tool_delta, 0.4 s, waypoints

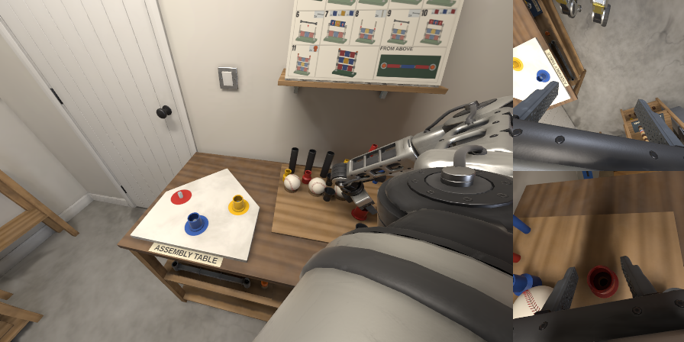R 415 503 411, 70 71 4, 5 0 -100, 62. L -302 17 -22, 0 100 0, -73 0 -68, 110. Base. Head -43 40. Camera 587, 0 64 77, 100 0 0

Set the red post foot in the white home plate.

R469499532500501500500 L500500500 B500500500 E500500
